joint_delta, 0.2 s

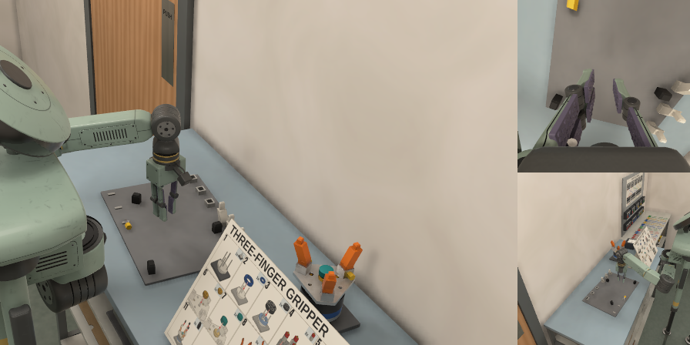R joints -100 104 71 120 68 99 53, 537 230 105, 1 -1 -100, 98 22 1, 25. Torso joints 615. Base. Camera -15 -936 1014, 49 70 -52, 84 -53 9

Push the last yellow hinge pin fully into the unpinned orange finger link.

R415492512509514496706500 B500500500
